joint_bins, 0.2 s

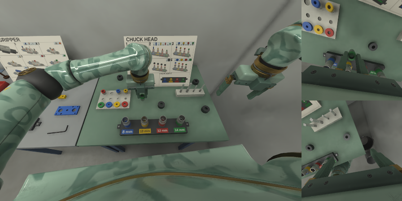R joints 112 88 -101 131 -125 115 -158, 322 -377 216, 0 -1 -100, -28 -96 1, 110. L joints 81 12 -82 96 116 -119 120, 418 -3 139, 0 1 -100, -5 -100 -1, 25. Torso joints 379. Base. Camera 122 -9 543, 54 -7 -84, -12 -99 0

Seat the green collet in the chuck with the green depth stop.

129 128 128 128 128 129 128 255 132 106 123 126 131 128 149 40 127 128 128 128
